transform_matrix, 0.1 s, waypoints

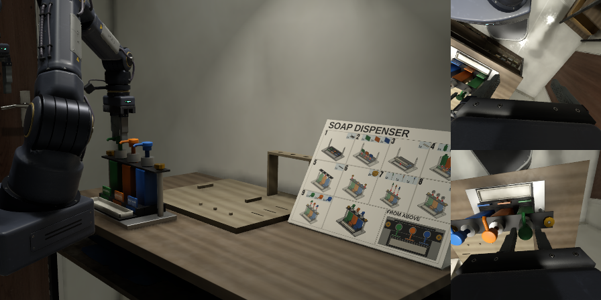R 496 -58 981, -1 -1 -100, 49 87 -1, 38. L 311 231 1123, 0 0 -100, 0 100 0, 110. Base. Camera -790 -903 1192, 92 37 -16, 37 -93 0
right matrix: -0.872 0.489 -0.007 0.496 0.489 0.872 -0.010 -0.058 0.001 -0.012 -1.000 0.981; gripper: 0.038
left matrix: -1.000 0.000 -0.002 0.311 0.000 1.000 0.000 0.231 0.002 0.000 -1.000 1.123; gripper: 0.110
base: 0.000 0.000 0.000

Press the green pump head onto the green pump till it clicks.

right matrix: -0.876 0.482 -0.005 0.496 0.482 0.876 -0.008 -0.059 0.001 -0.009 -1.000 0.983
left matrix: -1.000 0.000 -0.001 0.311 0.000 1.000 0.000 0.231 0.001 0.000 -1.000 1.123
